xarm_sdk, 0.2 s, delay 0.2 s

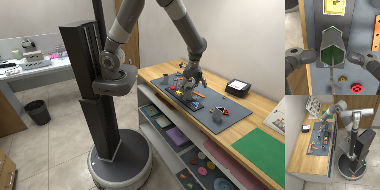R 511 110 100, 2 0 -100, 73 68 1, 48, tips 0 -37 158, 30 118 163, 0 35 160, -30 115 164. Base. Camera 406 -703 605, -20 79 -58, 97 23 -2
arm.set_servo_cartesian([510.5, 110.0, 99.5, 179.2, 0.4, 132.9])
arm.set_gripper_position(268)
arm.move_thumb(0.0, -36.5, 158.0)
arm.move_index(30.3, 117.9, 163.0)
arm.move_middle(0.0, 34.8, 160.4)
arm.move_ring(-30.3, 115.2, 164.1)
base.move(0.0, 0.0, 0.0)

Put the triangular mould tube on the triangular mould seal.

arm.set_servo_cartesian([548.4, 77.6, 137.0, 179.2, 0.1, 131.5])
arm.set_gripper_position(270)
arm.move_thumb(0.0, -36.4, 158.1)
arm.move_index(30.3, 124.2, 157.6)
arm.move_middle(0.0, 34.1, 160.3)
arm.move_ring(-30.3, 124.0, 157.7)
